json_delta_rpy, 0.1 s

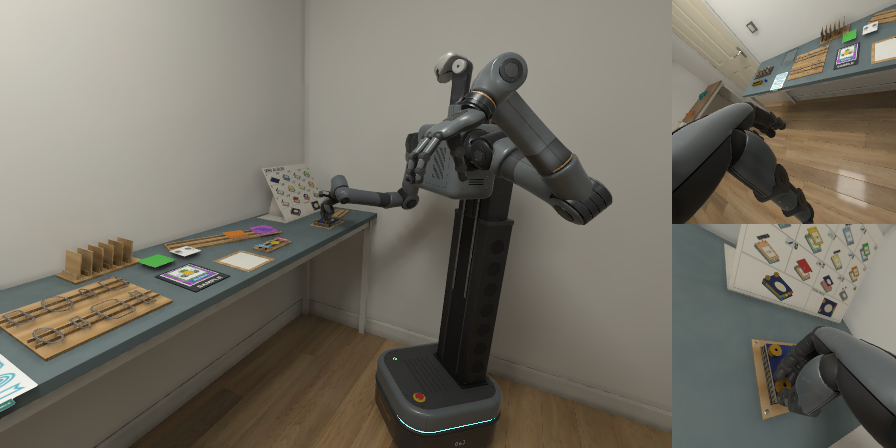R 410 -452 834, 1 0 -100, 15 -99 1, 9, tips 8 33 122, 24 56 124, 6 62 124, -13 41 58. L 387 467 1175, 0 0 -100, -100 0 0, 96, tips 17 13 122, 29 -106 123, 6 -107 125, -18 -107 121. Base. Camera 764 1084 1257, -25 -93 -27, -97 25 3

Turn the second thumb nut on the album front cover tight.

{"right": {"grip": 0.00}}
